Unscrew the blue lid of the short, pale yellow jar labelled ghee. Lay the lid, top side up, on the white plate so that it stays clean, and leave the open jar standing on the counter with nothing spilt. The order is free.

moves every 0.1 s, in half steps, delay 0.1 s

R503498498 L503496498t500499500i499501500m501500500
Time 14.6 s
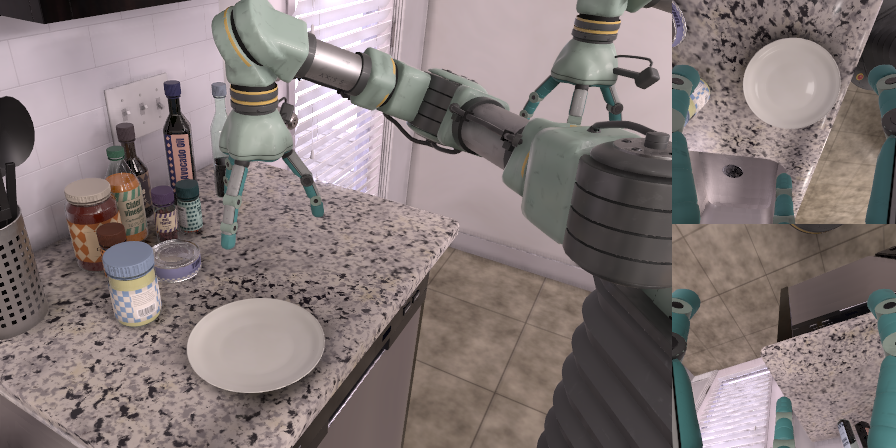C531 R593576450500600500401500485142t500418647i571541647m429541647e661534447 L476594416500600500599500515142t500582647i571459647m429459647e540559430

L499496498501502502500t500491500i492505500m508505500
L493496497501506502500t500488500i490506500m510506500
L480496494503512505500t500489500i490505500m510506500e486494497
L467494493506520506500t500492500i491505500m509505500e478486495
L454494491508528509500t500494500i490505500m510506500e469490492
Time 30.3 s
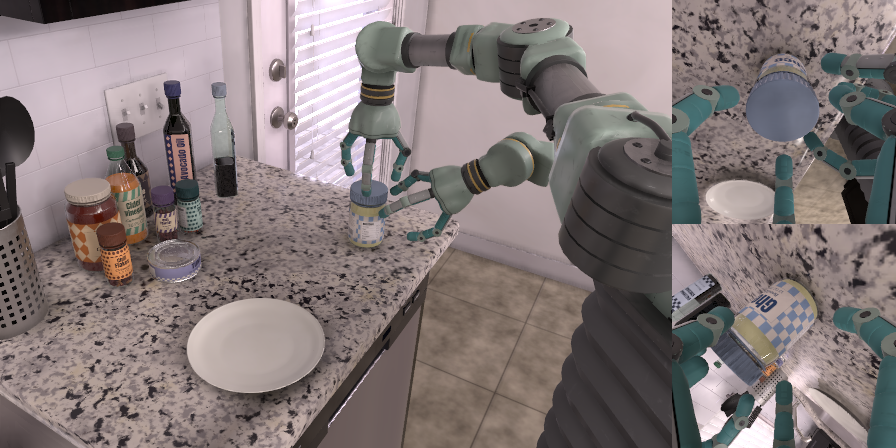C531 R533629479424560523503540408092t500446647i547527647m453527647e642589436 L520613484500600500597500525085t500550647i543475646m456475646e568542432

R477508505 L502516496500534500500
R479506504 L503518498500524500500t500496500i496502500m504502500e484506501
R483504504 L502514496500512500500t500495500
R487504501 L503508498t500495500i496503500m504503500
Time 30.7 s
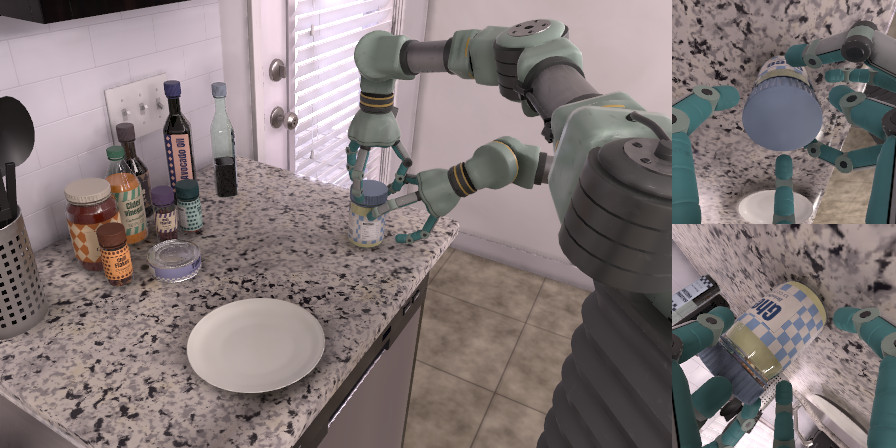C531 R528631481424560524503540408092t500446647i547527647m453527647e635588434 L520617484500600500600500505081t500549647i542476646m458475646e567542432

R490504499 L502502496500502500500t500495500i496503500m504503500
R493502500t500504500i497498500m503498500 Lt500495500i496503500m504503500
R496498498t500512500i490494500m510494500 L503496498t500495500i496502500m504502500
Ri490494500m510494500 Lt500495500i496502500m504502500
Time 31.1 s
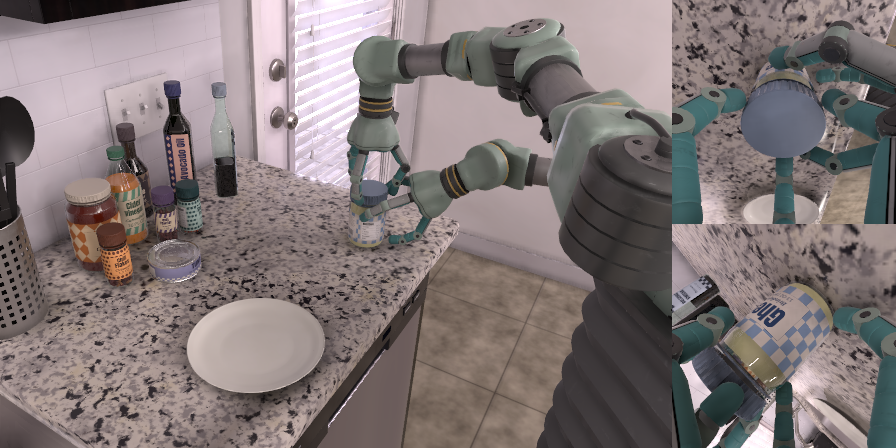C531 R525632482424560524503540408089t500448647i545526647m455526647e631587432 L520618484500600500600500503070t500542647i538479646m462479646e567543432

R502496496t500512500i490494500m510494500 L503498498t500499500i499500500m501500500
R502498496t500505499i495497499m507496499 L502502496t500489498i486508497m515508497
R502500496t500516496i482490494m521487494 L504508495t500478493i472516490m529516490
R501502494t500527492i471483488m534478487 L505514497t500469488i463521482m538522482
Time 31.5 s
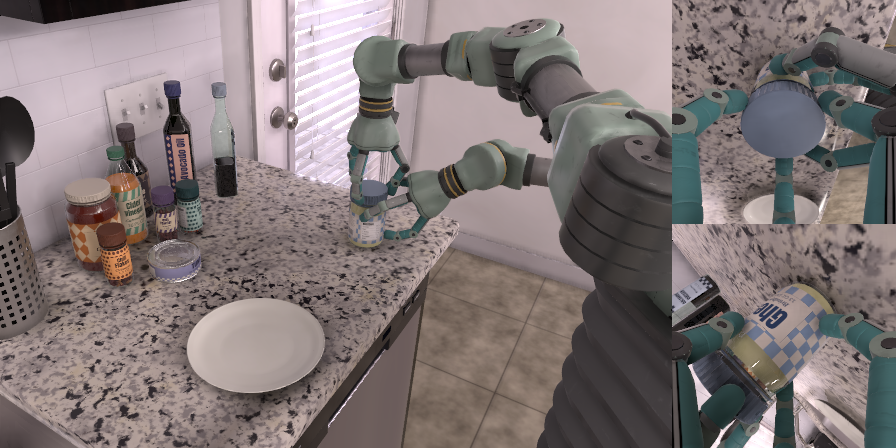C531 R525632482424560524503540408073t500454647i535520646m460525647e630587432 L520618484500600500600500504066t500540647i536480646m464479646e567543432

R502504496t500531490i470483486m537476484 L507518496t500471489
R502504496i474485489 L508522495500500500500
R498506497i477487491 L508524495i464520484
Ri480488493m537476483 L508524495m536522484
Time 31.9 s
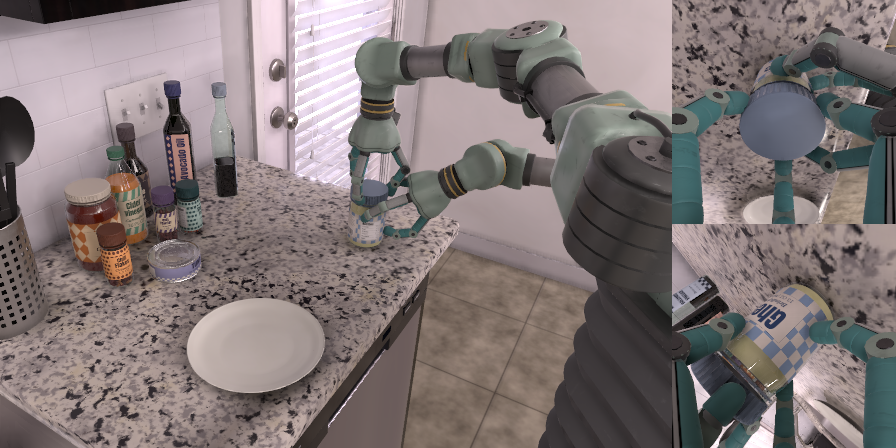C531 R526632482424561524503540408065t500455646i527516642m461524646e629587431 L521618484499600501600501503064t500538646i535480645m464479646e567544432

Ri482489494
hold
Rm537475483
hold
Rm536474483
L507524496498498497500
L507524496498490497500
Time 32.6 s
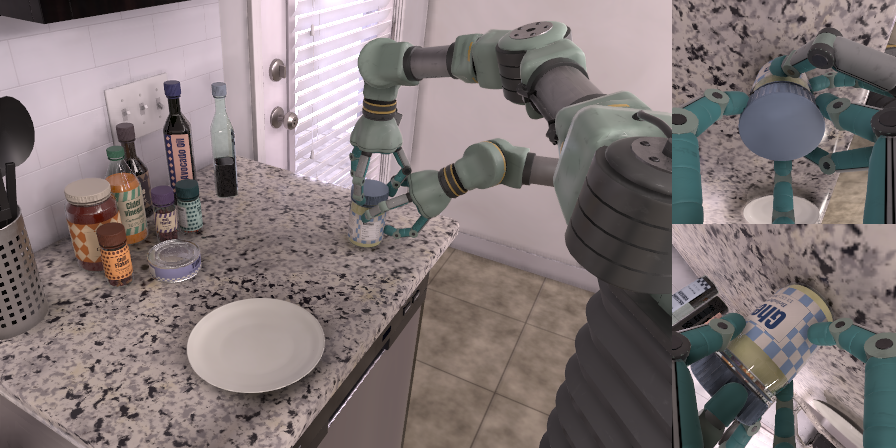C531 R526632482424561524504540408065t500456646i526516642m461524646e629586431 L521618484498600501600502503064t500538646i535480645m465478646e568544432

Ri482490495m536473483 L507524496500480496500
L505522497500468496500
L505522497500458496500
Rt500531490i483490495m535472482 L505522497498448497500
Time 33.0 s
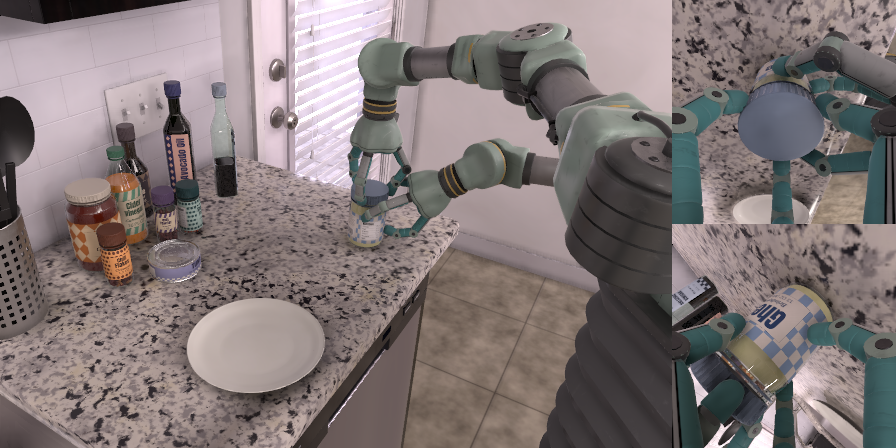C531 R526632482425561523504540408065t500455646i526515642m460523646e629586431 L521618484498600501599502516064t500537645i536480645m466477646e568545432

L505522497500442496500
L505522497500436496500
Rt500530490i484491496m536472482 L505522497500434496500
L505522497500432496500
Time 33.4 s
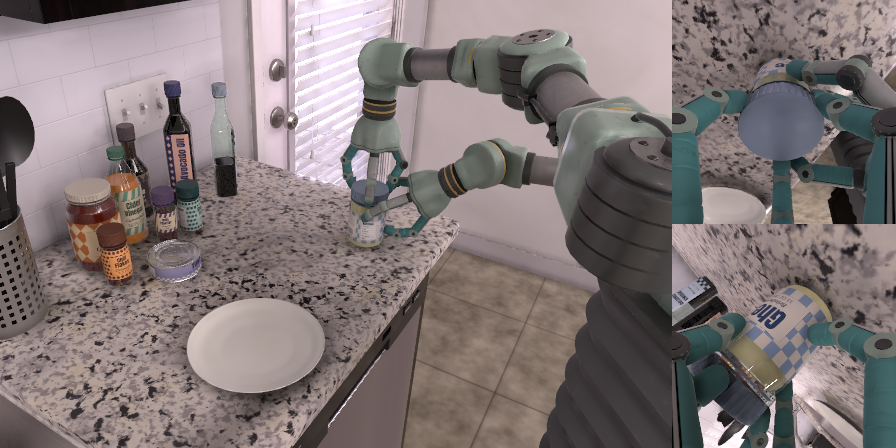C531 R526632482425561523504540408065t500455646i526516642m460523646e629586431 L521618484498600501586501550064t500537645i536480645m465477646e568547433

L505522497500434496500
Rt500531490i485491497m536471482 L505522497500434496500
L505524497498434497500
Ri486492497m535471482 L505524497498434497500
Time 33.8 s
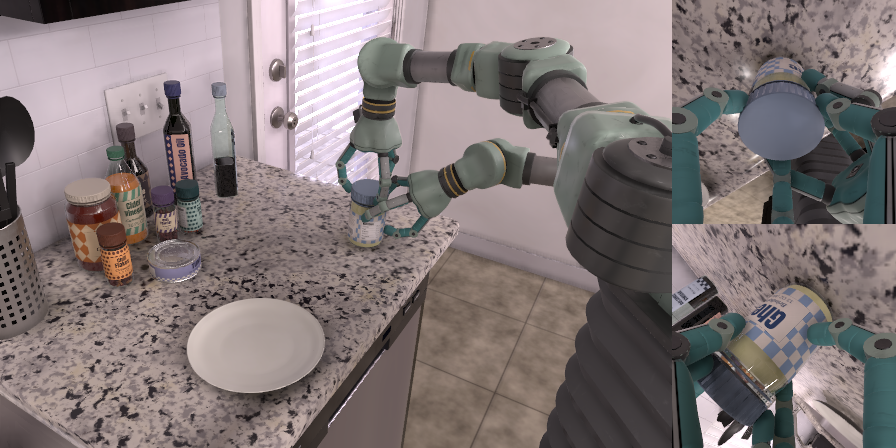C531 R526632482425561523504540408065t500455646i526515643m460523646e629586431 L521618484499600501559500581064t500537645i536480645m465477646e569549433

Rt499529491i487492498m533472484 L504522495500438496500
Rt499528492i489494499m531472485 L502520496500442496500
R496506498t499527492i491494500m530473486 L501516497500448496500
Rt499527492i492495500 L499512498498452497500
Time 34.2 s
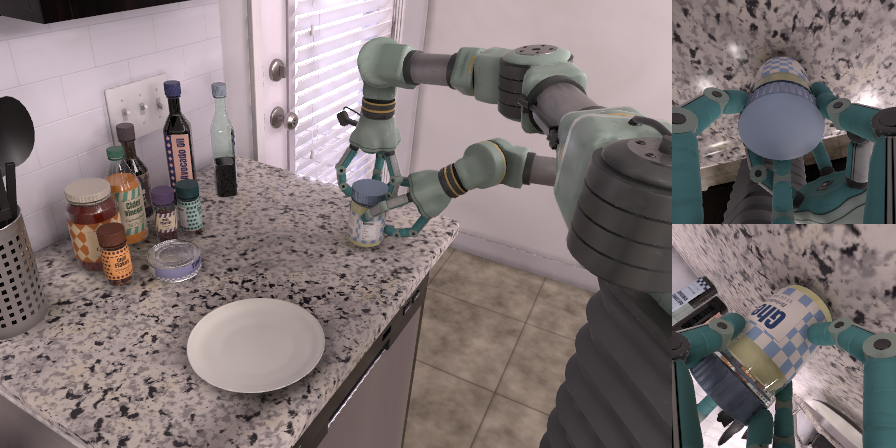C531 R526632482425561523504540408065t500455646i526515643m460523646e629586432 L520618484499600501524500597064t500538646i536480645m465478646e568551433

R498504497t499526492i493496500m529473486 L498508497498450497500
Ri494496500 L498508497499438498500
Rt499527492m530473486 L500508496501422497500
Rt499530491m533472484 L500508496501406497500
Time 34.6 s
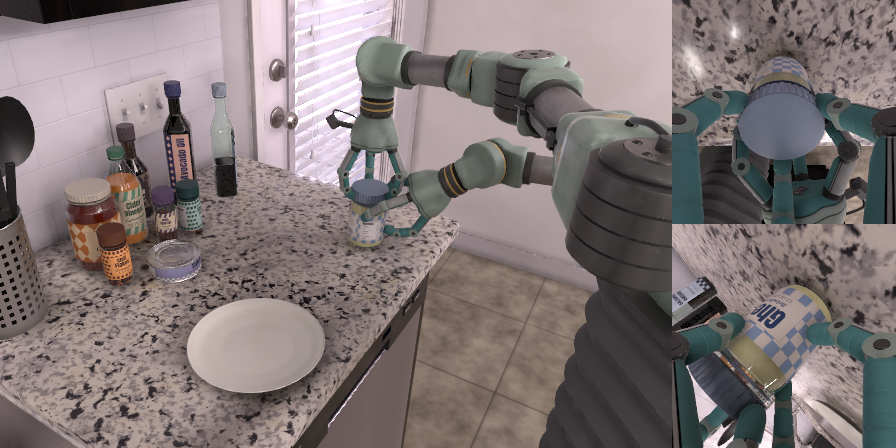C531 R526632482425562523504540408065t500455646i526515643m459522646e629586432 L520618484499600500489500599064t500538646i536480645m465478646e568553433

Ri493495501m534471483 L500508493501392497500
Rt499529491m532472484 L498508494499384498500
Rt499528492i494496501m531472485 L501508494499382498500i465521484m536522483
L500508496499382498500
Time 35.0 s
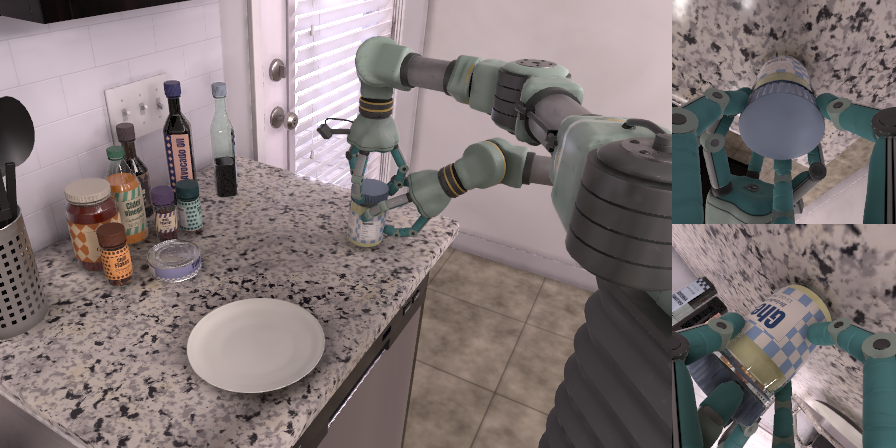C531 R526632482425562523504540408065t500455646i526515643m460522646e630586432 L520618484499600500430499571064t500537645i535480646m465478646e569557432

Rt499528492i496497501m530472485 L501508494499382498500
L500508493499382498500e490520499
L501508494499384498500e492516498
Rt499528492i497497502 L501508494499384498500
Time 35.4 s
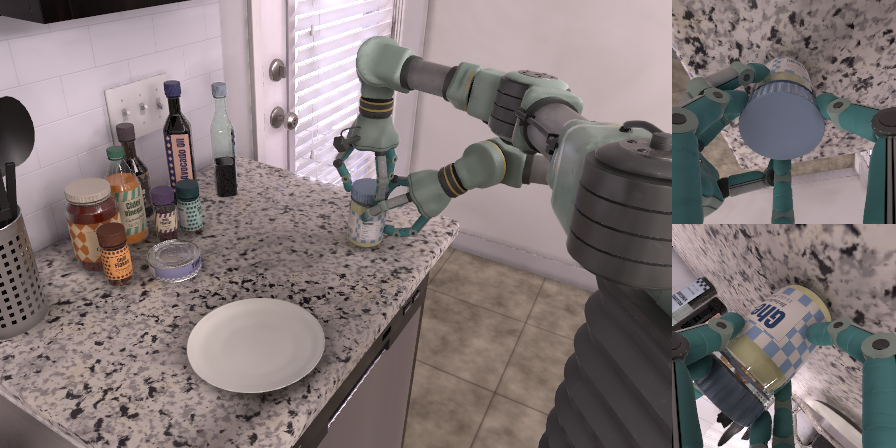C531 R526632482425562523504540408065t500455646i526515643m459522646e629586432 L520618484499600500401499514064t500538645i536480646m465478646e569559432

L503508493501382497500
Rt499528492m531472484 L503508493501382497500
L504508495500382496500
Rt499528492i493495499m530472485 L504508495498382497500
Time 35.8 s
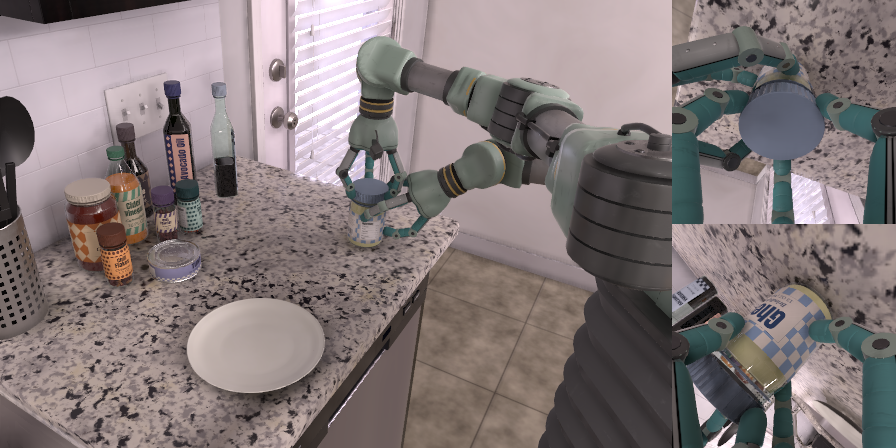C531 R525632482425562523504540408067t500455646i528516645m459522646e629586432 L520618483499600501418500443064t500538646i536480646m465478646e569562432

L504508495498382497500
Rt499527493m529473486 L505508497499382498500
L505508497501382497500
L505508497501382497500
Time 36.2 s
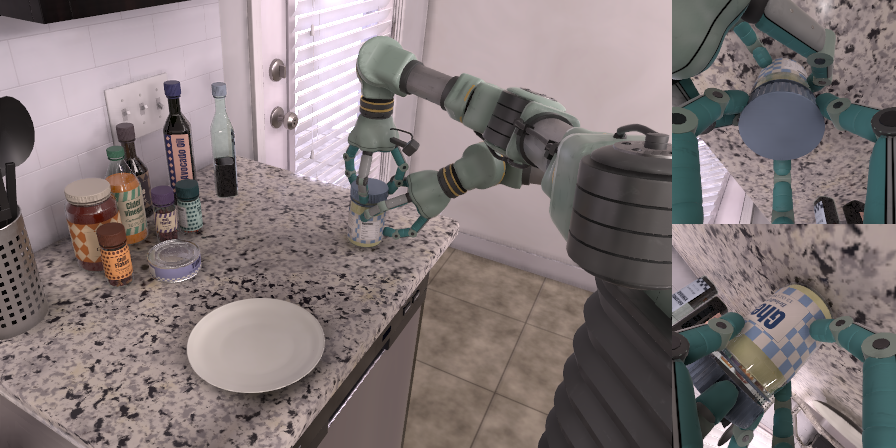C531 R525632482425561524504540408067t500455646i529516645m459522646e630587432 L520618483499600500487500401064t500538646i536480646m465478646e568566431

L505508497500384496500
L505508497498392497500
Rt499521495i494496499m525482491 L503508498499402498500
Rt500507499i498499500m508492498 L503508498499418498500
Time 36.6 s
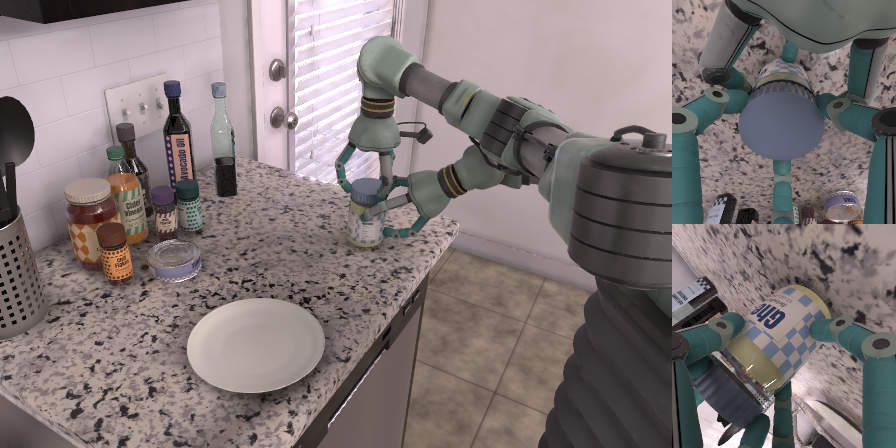C531 R525632482425561524504540408067t500455646i529516645m459522646e630587432 L520618483499600500555501416064t500538646i536480646m465478646e567569431

Rt500499500i501500500m499500500 L502508496501434497500
Rt500498500i502501500m498500500 L502504496501452497500
Rt500497500i503502500m498501500 L502500496501468497500
Rt500497500i504502500m497502500 L503496498499482498500
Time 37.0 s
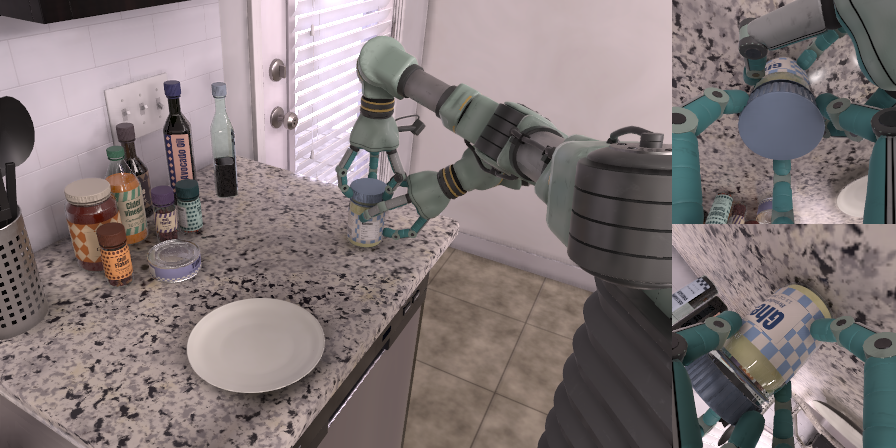C531 R525633482424561524504540408072t500452646i530517645m457523646e630587432 L520618483499600500583501444064t500537645i536480646m465477646e566571430

R504496495t500491500i518510501m492505500 L503492498
Rt500493500i516510501m493505500 L504488495
Rt500497500i512507501m498503500 L504486495
R506492494i504503500m502500500 L504478495
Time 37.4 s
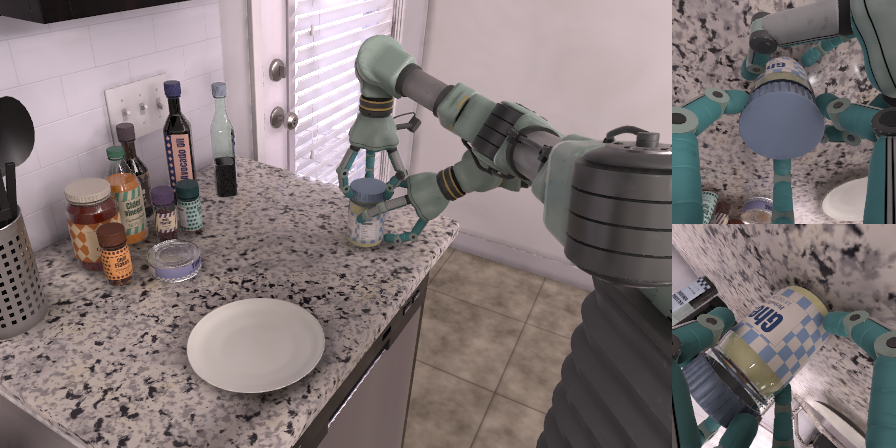C531 R525633482424560524503540408091t500444646i543524646m451527647e630588432 L520617484500600499585500448064t500538646i536480646m465478646e566570431

L502470496
R505490497 L502462496
L502462496
R504492495 L502468496
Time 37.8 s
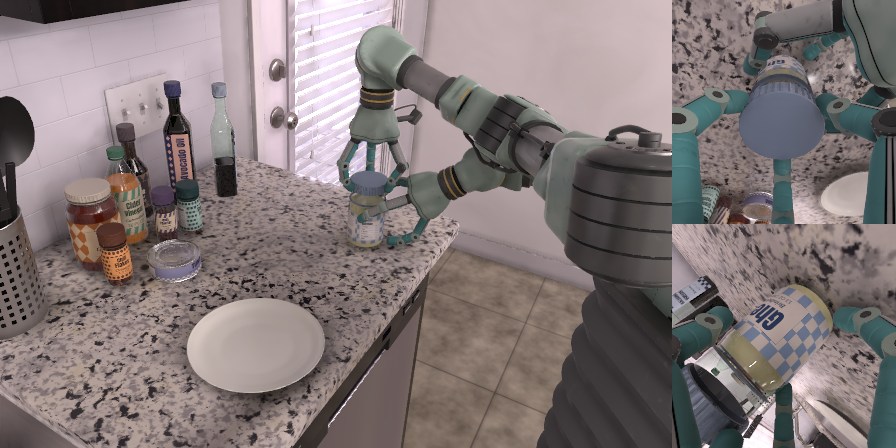C531 R525632482424560524503540408093t500445646i547527647m453527647e631587432 L520612483500600500586500448064t500538646i536480646m465478646e566566431

R504494495 L503476498
R504494495
hold
hold
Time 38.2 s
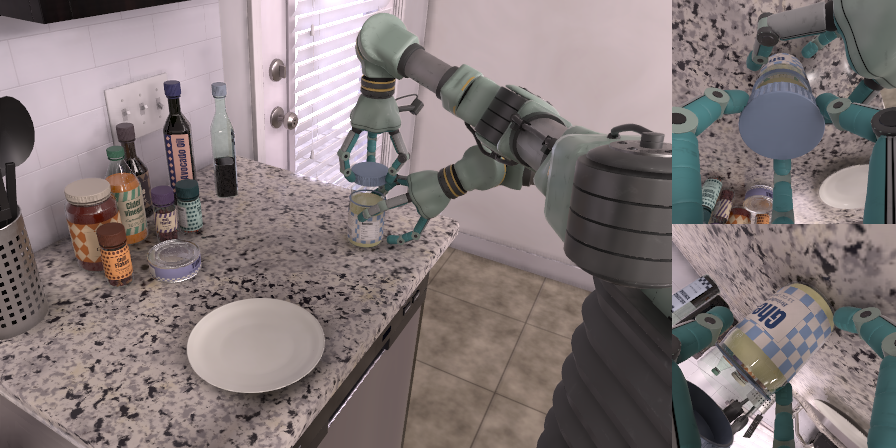C531 R525632482424560524503540408093t500445646i547527647m453527647e631587432 L520609484500600500586500448064t500538646i536480646m465478646e566565432

hold
hold
R506494494
hold
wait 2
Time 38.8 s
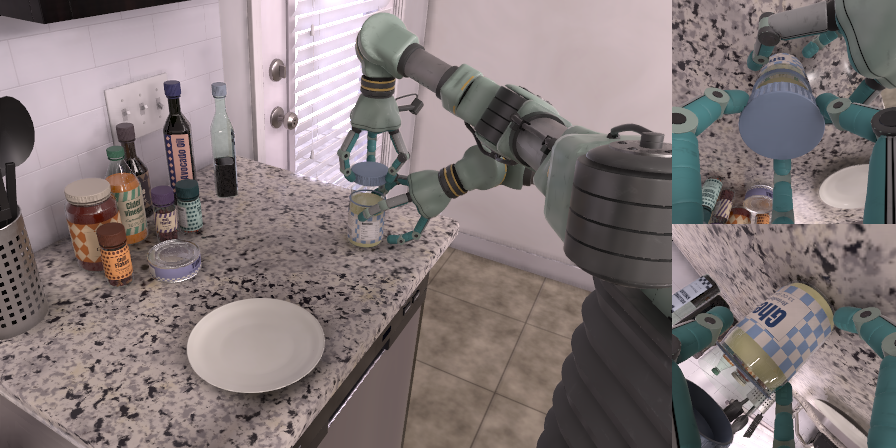C531 R525632482424560524503540408093t500445646i547527647m453527647e631587432 L520609484500600500586500448064t500538646i536480646m465478646e566565432

R515492493 L498494485t500475492i466519486m533520486e498494501
R526486488 L489490472500502500500t500479493i471516489m528518489
R550476482 L478486447500506500500t500481494i474515491m525516491
R569464475 L467486426500508500500t500483496i476513493m523514493
R590454471 L455486403500508500500t500484496i478512494m521512494
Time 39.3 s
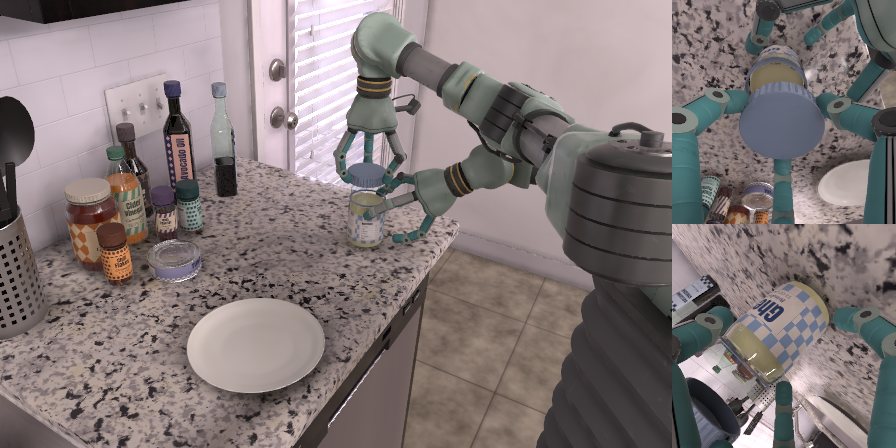C531 R531629480424560524503540408093t500445646i547527647m453527647e642588436 L517608478500600500584500446064t500538646i536480646m465478646e570563432

R600446467 L447488391500510500500t500485496i480511494m520512494
R605446464 L442492383498510501500t500486497i481511495m519511495
R603444465 L441496381498512501500i481510495m518510495
R597446466 L441502381498512501500t500487497i482510495
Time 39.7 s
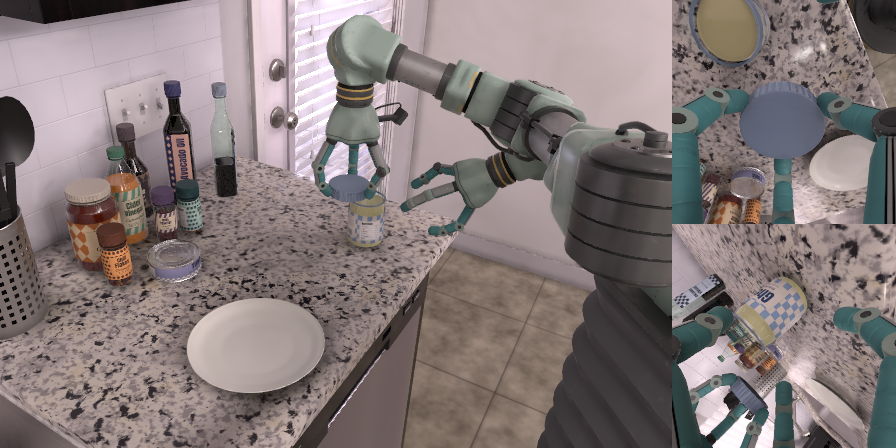C531 R549620475424560524503540409093t500445646i547527647m453527647e664588441 L507606458500600500581500441065t500539646i536481646m465478646e570561432

R592448470 L440508384500512500500m517510495e466492503
R582454472 L440514384498510501500e459492503
R570458476 L440518384498510501500m517510496e446496501
R556466481 L442526387498512501500i483509496m517509496
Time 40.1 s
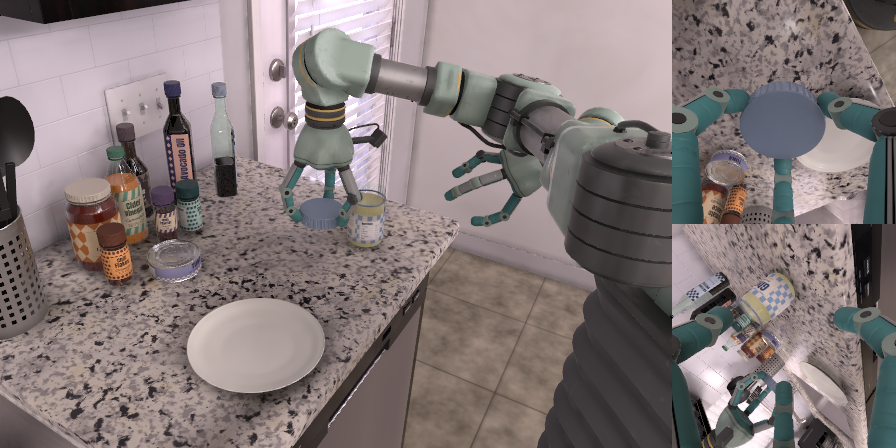C531 R565611469424560524503540408093t500445646i547527647m453527647e680584442 L495608437500600500576500435065t500539646i536481646m465478646e563559432

R544474484 L443534389500512500500
R528480489 L445546392500512500500
R519486493 L448558396500510500500
L452572407498508501500
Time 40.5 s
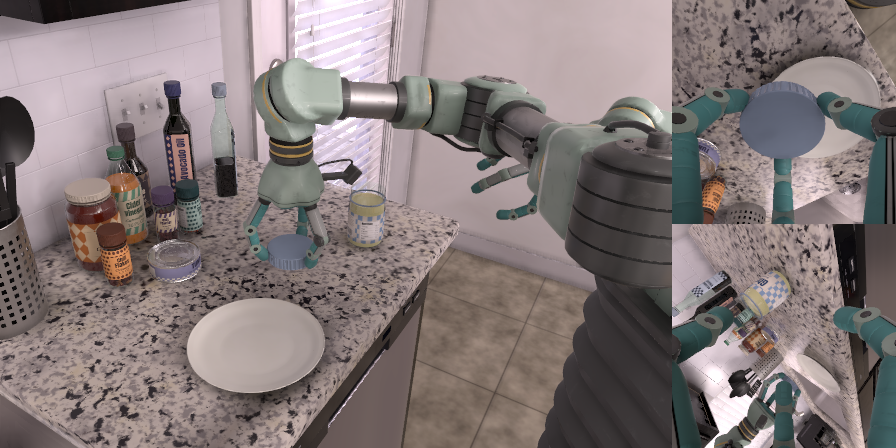C531 R573607467424560524503540408093t500445646i547527647m453527647e687582441 L484616417500600501571500430065t500539646i537480646m465478646e551564431

L458584420
L471586440
L481582460
L493564478
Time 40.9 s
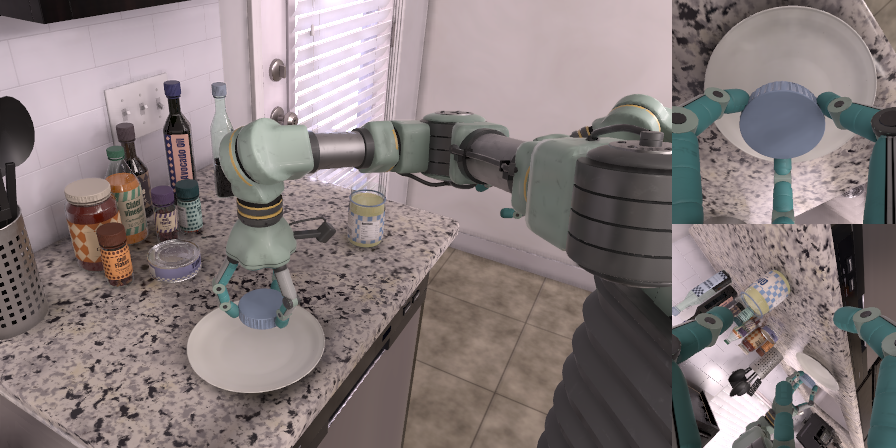C531 R573607467424560524503540408093t500445646i547527647m453527647e687582441 L477632403500600500569500428065t500539646i537480646m465478646e542578426

L498548489
L502528496
L503516498t500490498i487507497m512507497
L502506499t500497499i496503499m504503499
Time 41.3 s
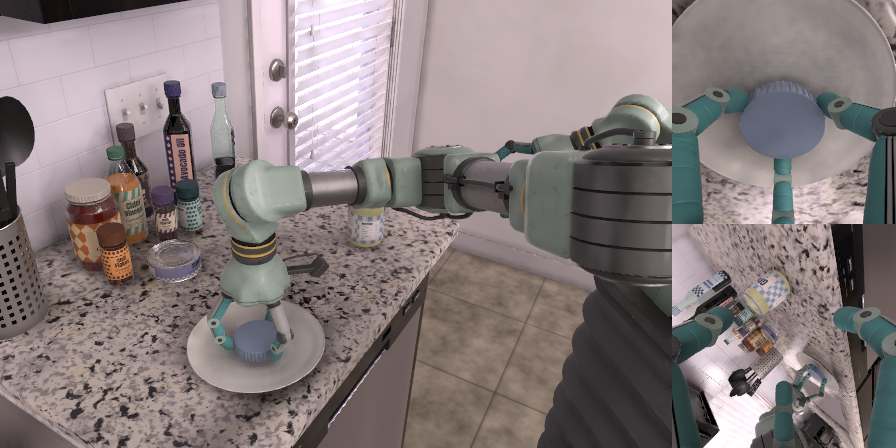C531 R573607467424560524503540408093t500445646i547527647m453527647e687582441 L476641401500600500569500428065t500539646i537480646m465478646e542584424

Lt500501500i501500500m499500500
Lt500502500i502499500m498499500
Lt500503500i502498500m498498500
Lt500504500i503498500m497498500
Lt500510500i507495500m492496500
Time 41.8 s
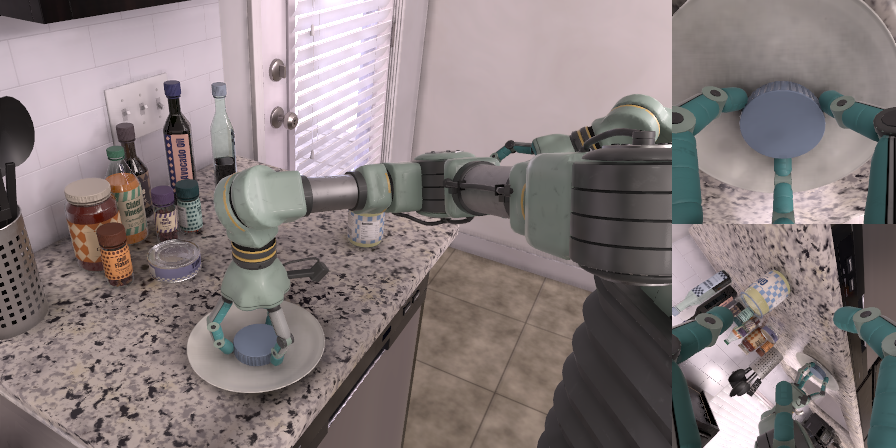C531 R573607467424560524503540408093t500445646i547527647m453527647e687582441 L476641402500600500569500428070t500542646i539479646m462477646e542585424

Li506496500m493497500
hold
Li501498500m498500500
hold
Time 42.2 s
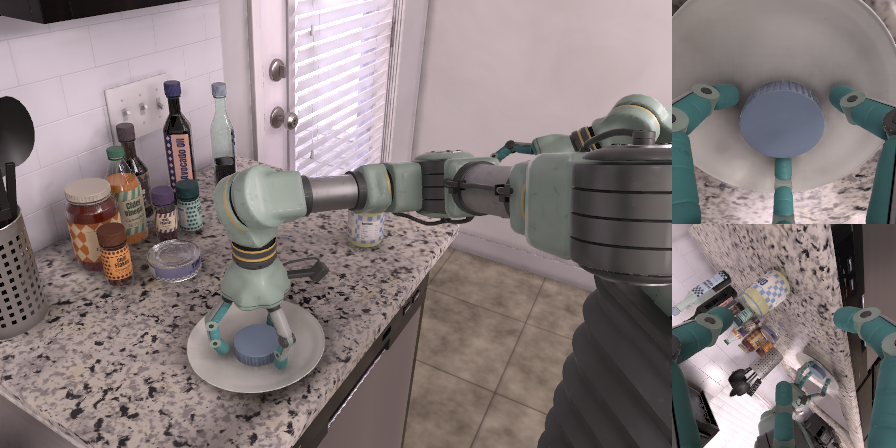C531 R573607467424560524503540408093t500445646i547527647m453527647e687582441 L476641402500600500569500428087t500552646i545474646m455474646e542585424

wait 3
R502498499
L503496501
hold
R501498497
hold
hold
L502488496t500503500i503499500m498499500e499486506
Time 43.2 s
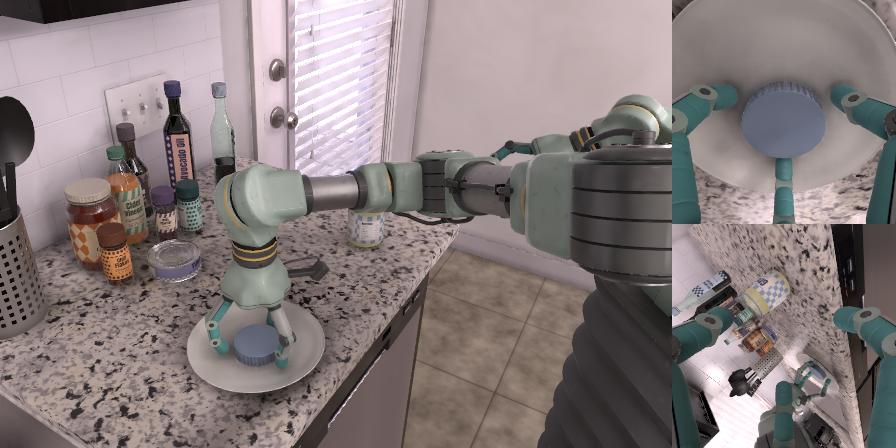C531 R573607467424560524503540408093t500445646i547527647m453527647e687582441 L476641402500600500569500428087t500552646i545474646m455474646e542585424

L503476498
L503456501502504499500m498499500
L506438506503510498500
L511414514506520498500
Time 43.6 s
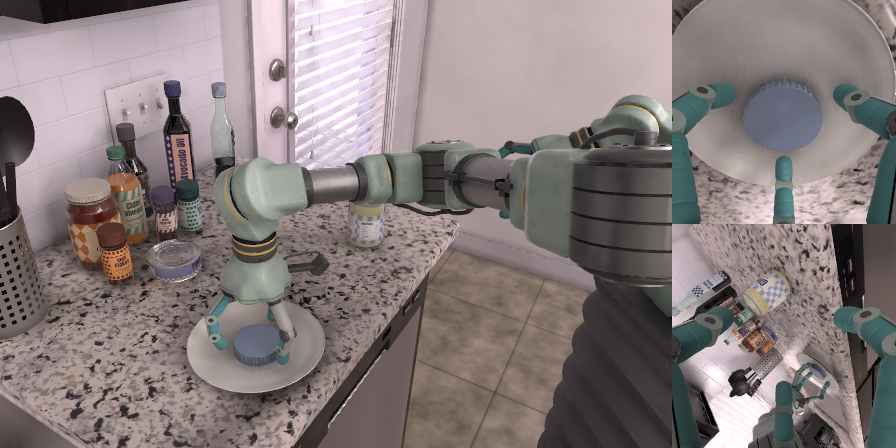C531 R573607467424560524503540408093t500445646i547527647m453527647e687582441 L476636402500600500568500427092t500554646i547473646m454473646e541578426

L519400526508530497500
L526398540512538497500
L533402555512540497500
L539414568513540499500
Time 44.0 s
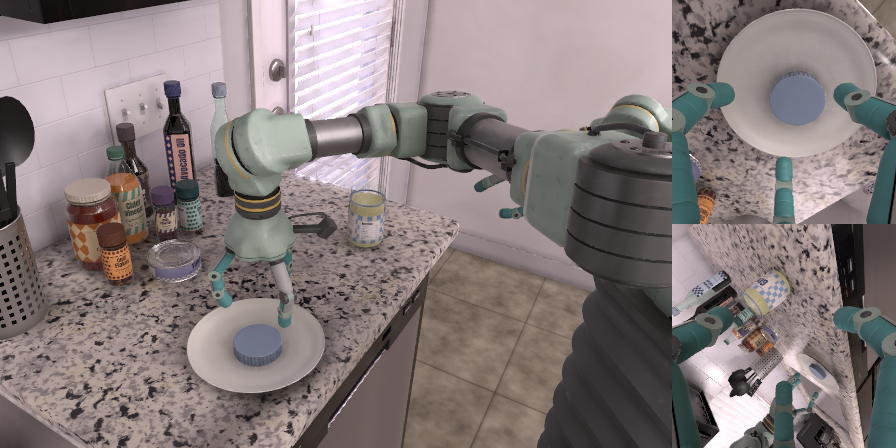C531 R573607467424560524503540408093t500445646i547527647m453527647e687582441 L479621407502600505556503417092t500554646i547473646m453473646e542563430

L545424578513540499500
L549436585513540499500
L553446590514540500500
L554458596515540502500e559460503
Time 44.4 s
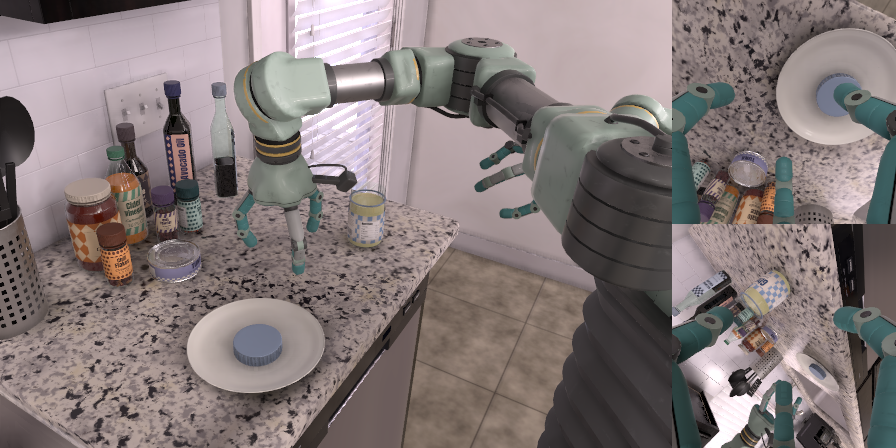C531 R573607467424560524503540408093t500445646i547527647m453527647e687582441 L488606423506599514529511405092t500554646i547473646m453473646e554545432

L555468598517540501500
L556478599515540502500
L556484599517540504500
L558492601517538504500
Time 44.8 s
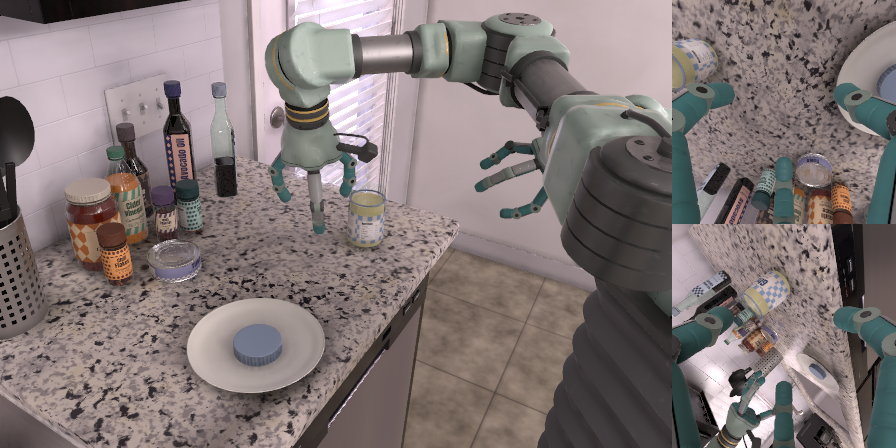C531 R573607467424560524503540408093t500445646i547527647m453527647e687582441 L498601442509597521504521402092t500554646i547473646m453473646e564541432

L558496601517538504500
L556502599518538505500
L553504594518536505500
L547508581516532506500
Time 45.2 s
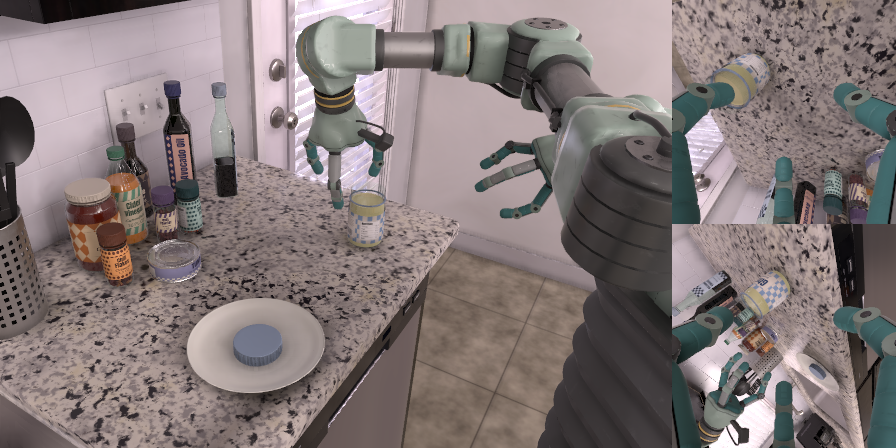C531 R573607467424560524503540408093t500445646i547527647m453527647e687582441 L509601461513595529479531407092t500554646i547473646m453473646e571543432

L538506566513526506500e516516499
L526506545509518504500
L516502528507510503500
L508500512
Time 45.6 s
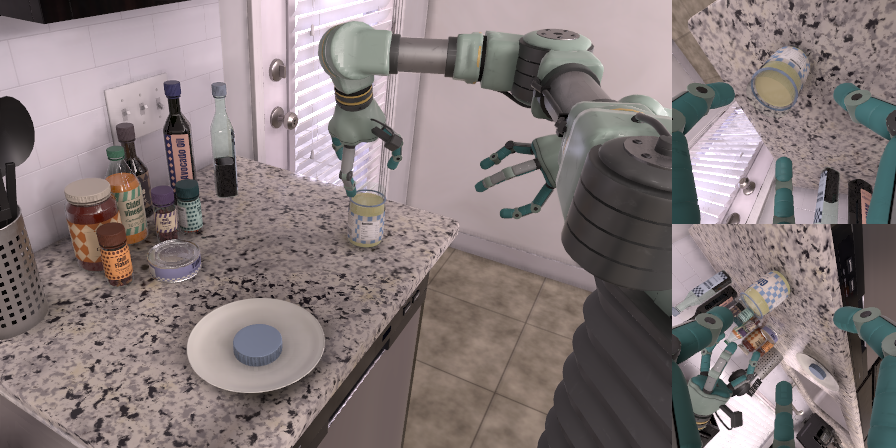C531 R573607467424560524503540408093t500445646i547527647m453527647e687582441 L515602474515593533464536414092t500554646i547473646m453473646e574545432

L504498502503502501500
hold
hold
hold
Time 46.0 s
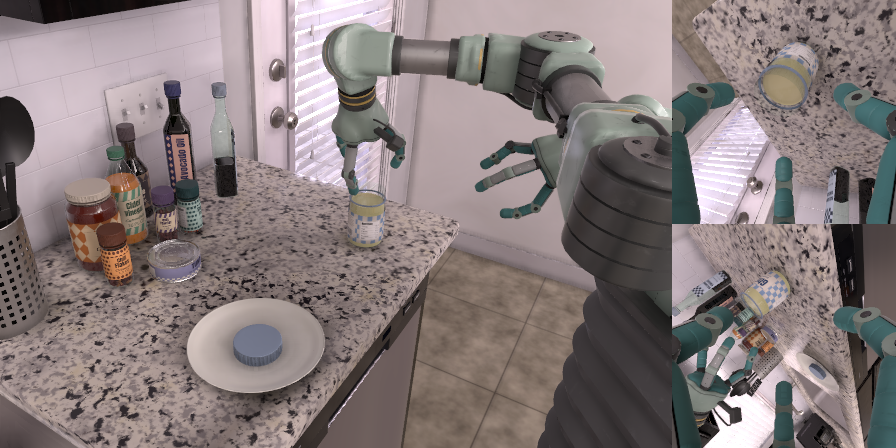C531 R573607467424560524503540408093t500445646i547527647m453527647e687582441 L516602475515593534463537415092t500554646i547473646m453473646e574546432

hold
hold
L498498497
hold
L498498497
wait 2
L502508499
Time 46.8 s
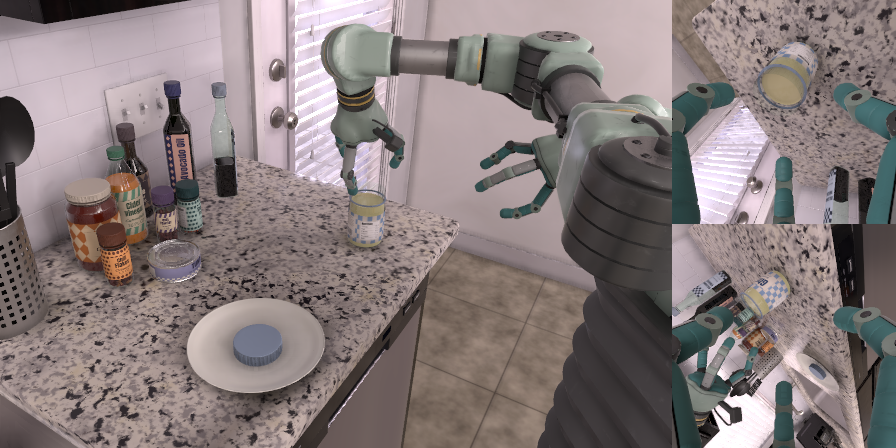C531 R573607467424560524503540408093t500445646i547527647m453527647e687582441 L516603475515593534463537415092t500554646i547473646m453473646e574546432

L503522505
L507548515
L510570522
L512584526
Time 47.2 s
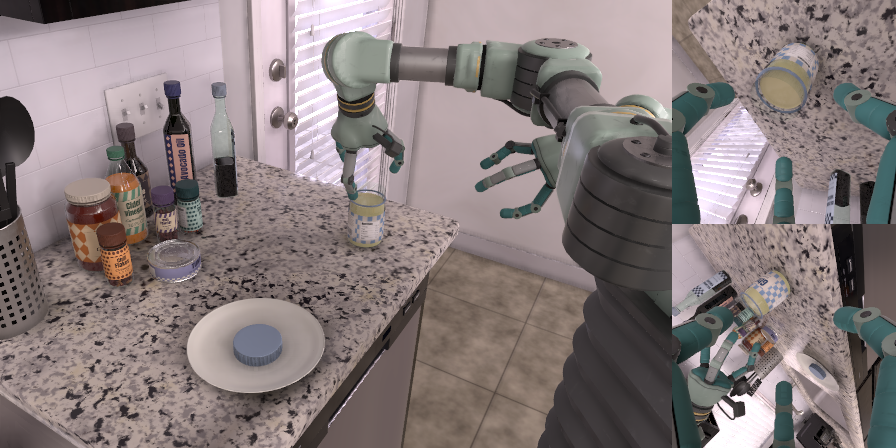C531 R573607467424560524503540408093t500445646i547527647m453527647e687582441 L517609477515593534463537415092t500554646i547473646m453473646e574552432

L510584527
L510570522
L508550516
L505528508
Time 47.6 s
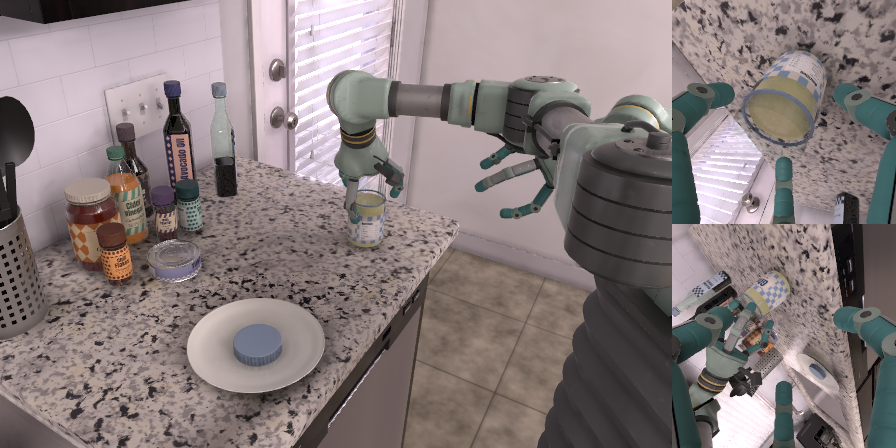C531 R573607467424560524503540408093t500445646i547527647m453527647e687582441 L518622481515593534463537415092t500554646i547473646m453473646e573561431

L504512502
L502504499
hold
hold
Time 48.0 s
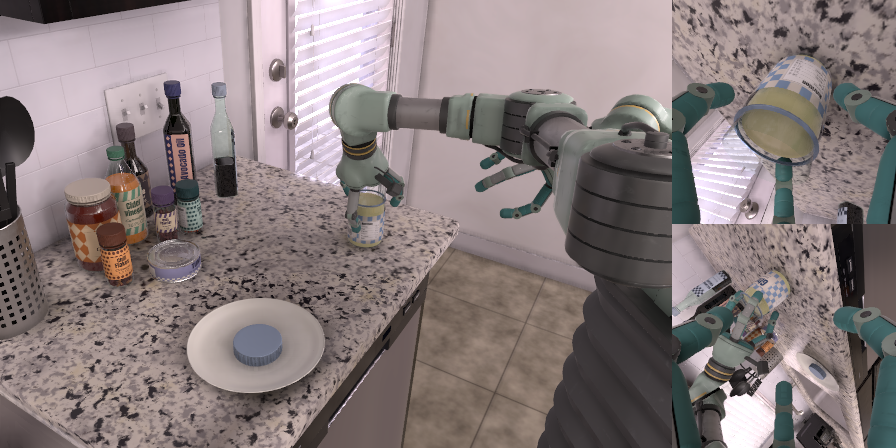C531 R573607467424560524503540408093t500445646i547527647m453527647e687582441 L519627483515593534463537415092t500554646i547473646m453473646e573565431

L501496497t500495500i496502500m504502500
Li495502500m505503500
Lt500495500i495502500
Lt500495500i495502500m504503500
Lt500495500i496503500m504503500
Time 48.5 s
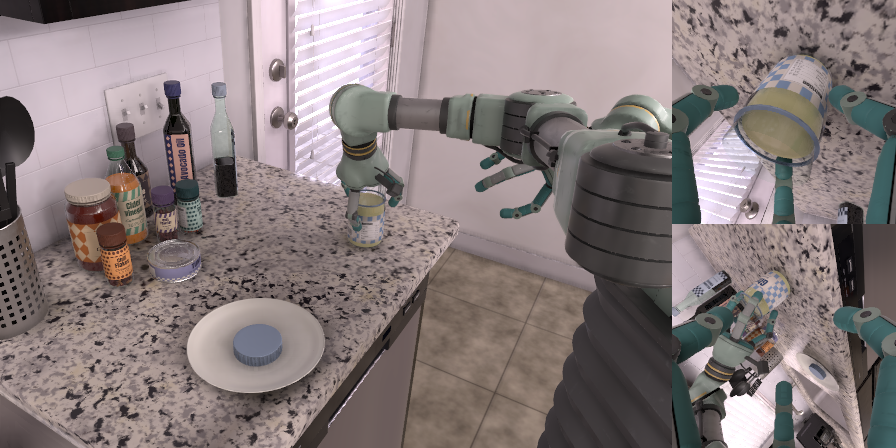C531 R573607467424560524503540408093t500445646i547527647m453527647e687582441 L519627483515593534463537415083t500549646i543475646m458475646e573565431

Lt500495500i496503500m504503500
Lt500495500i496503500m504502500
Lt500495500i496502500m504502500
Lt500495500i496502500m504502500
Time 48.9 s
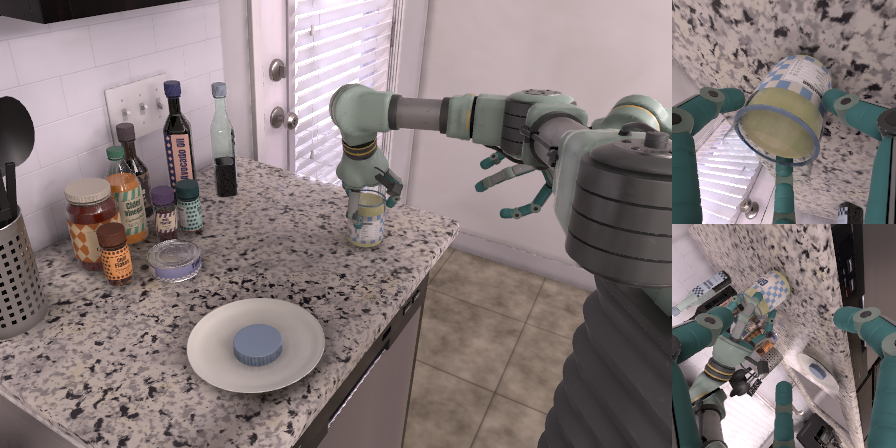C531 R573607467424560524503540408093t500445646i547527647m453527647e687582441 L519627483515593534463537415070t500543647i538478646m463479646e573565431

Lt500501500i500500501m504502500
Lt500497500i496503500m504502500
Lt500490498i488507497m512507497
Lt500483496i480511494m519511494
Lt500483496i480512494m520511494
hold
L500488496
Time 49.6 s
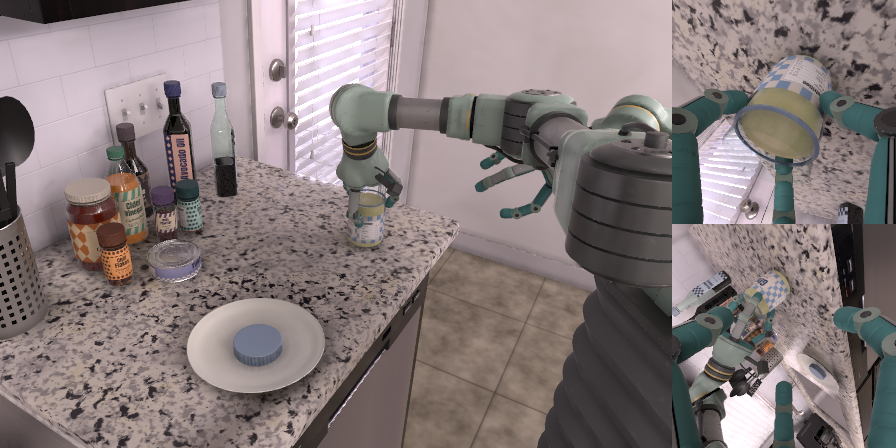C531 R573607467424560524503540408093t500445646i547527647m453527647e687582441 L519627483515593534463537415066t500541646i536479646m465479646e573565431

L496476493498500501500i480512494m519512494
L488458489498500501500
L482446483497500502500
L480450480
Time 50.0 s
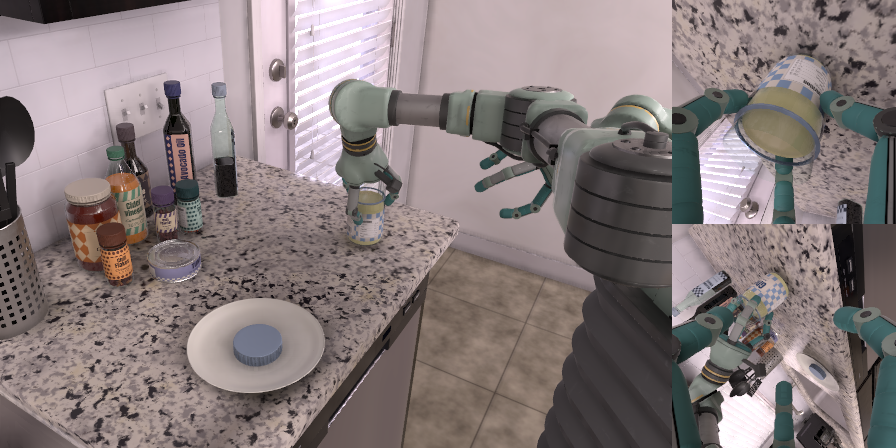C531 R573607467424560524503540408093t500445646i547527647m453527647e687582441 L518623482514593533463536414066t500541646i536480646m465480646e572561432

L485462484497500502500
L490478488
hold
hold
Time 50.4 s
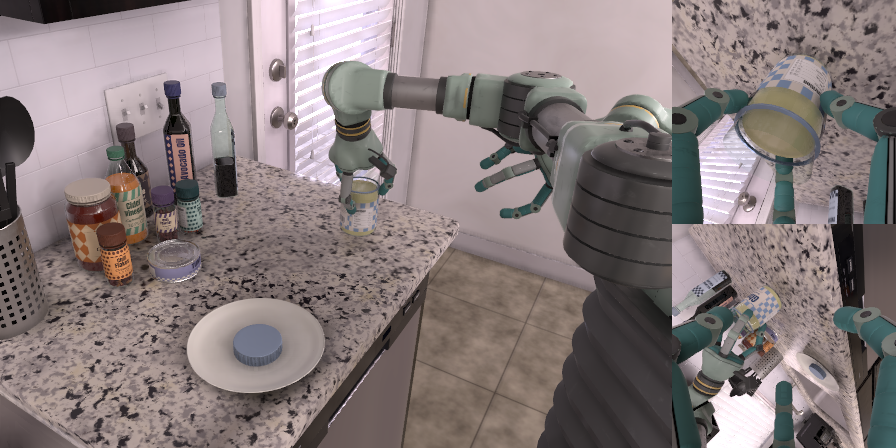C531 R573607467424560524503540408093t500445646i547527647m453527647e687582441 L515618480513594531462534414066t500541646i536480646m465480646e571558432

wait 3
L502494496
hold
hold
L494492490502496499500
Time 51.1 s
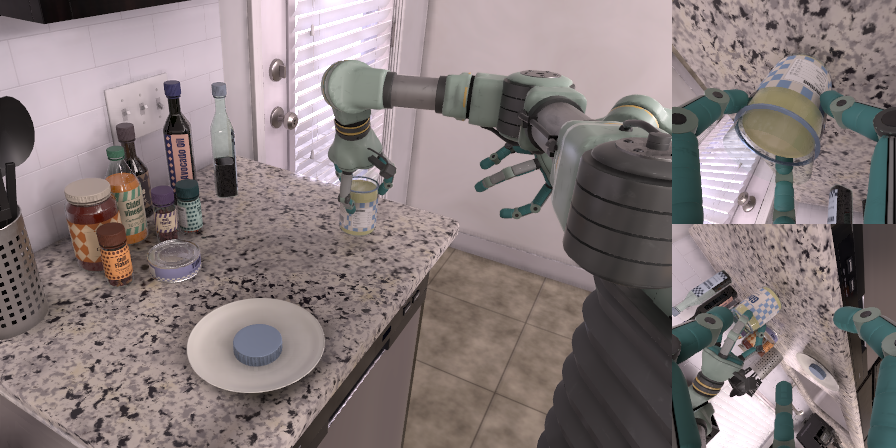C531 R573607467424560524503540408093t500445646i547527647m453527647e687582441 L515618480513594531462534414066t500541646i536480646m465480646e571558432

L485490481502492499500
L465486463500484500500
L446482449500478500500e475494502
L427480435500470500500e462490503
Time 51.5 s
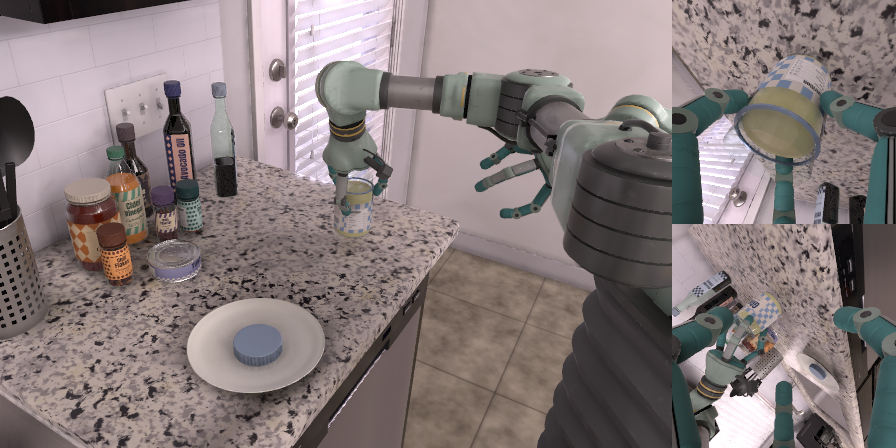C531 R573607467424560524503540408093t500445646i547527647m453527647e687582441 L509617475511594533470534411066t500541646i536480646m465480646e569558432

L418480427500466500500e456492502
L413482423500464500500e451496501
L412480421500464500500e445498500
L412482421500462500500e440498498
